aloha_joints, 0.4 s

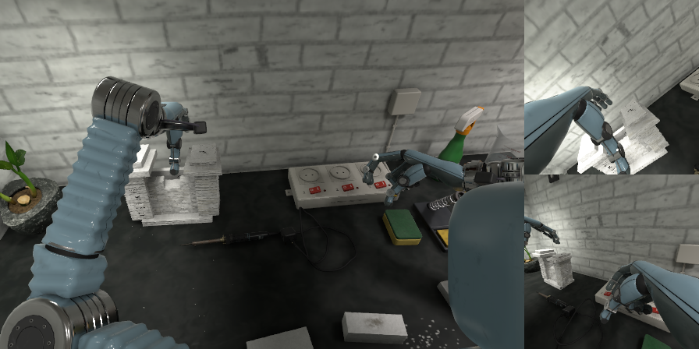R joints 148 92 -133 132 45 -10 110, 545 -62 177, -14 63 -76, 96 29 7, 52, tips 16 55 128, 26 123 127, 7 123 127, -9 63 71, -21 61 63. L joints 64 83 -5 95 74 -84 21, 638 365 256, 1 0 -100, -100 4 -1, 108, tips 16 -13 121, 25 -165 122, 6 -165 122, -11 -165 117, -28 -163 96. Torso joints 190. Camera 79 249 642, 76 -8 -65, -11 -99 0
[1.123, 1.450, -0.087, 1.666, 1.288, -1.470, 0.360, 1.00, 0.016, -0.013, 0.121, 0.025, -0.165, 0.122, 0.006, -0.165, 0.122, -0.011, -0.165, 0.117, -0.028, -0.163, 0.096, 2.576, 1.599, -2.323, 2.301, 0.790, -0.172, 1.927, 0.48, 0.016, 0.055, 0.128, 0.026, 0.123, 0.127, 0.007, 0.123, 0.127, -0.009, 0.063, 0.071, -0.021, 0.061, 0.063, 0.190]

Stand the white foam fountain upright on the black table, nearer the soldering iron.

[0.617, 1.535, 0.510, 1.741, 1.431, -1.557, 0.249, 1.00, 0.016, -0.013, 0.121, 0.025, -0.164, 0.122, 0.006, -0.165, 0.122, -0.011, -0.165, 0.117, -0.028, -0.163, 0.096, 2.619, 1.600, -2.355, 2.304, 0.816, -0.171, 1.909, 0.48, 0.016, 0.054, 0.127, 0.026, 0.122, 0.127, 0.007, 0.123, 0.127, -0.009, 0.063, 0.071, -0.020, 0.061, 0.062, 0.186]
